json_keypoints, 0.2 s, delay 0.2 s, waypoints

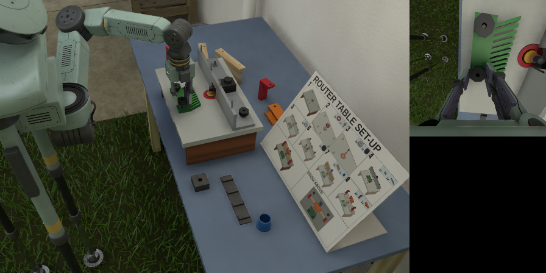R 578 118 169, 1 0 -100, 99 12 0, 32. Base. Camera 344 -894 1030, 21 67 -71, 96 -29 1
{"arm": {"points": [576.9, 118.5, 288.7, 551.9, 115.2, 168.5, 603.1, 121.2, 168.8]}, "base": [0.0, 0.0, 0.000]}

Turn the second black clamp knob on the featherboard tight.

{"arm": {"points": [577.1, 118.6, 288.4, 560.5, 133.5, 168.3, 594.2, 102.4, 168.5]}, "base": [0.9, 0.9, 0.000]}
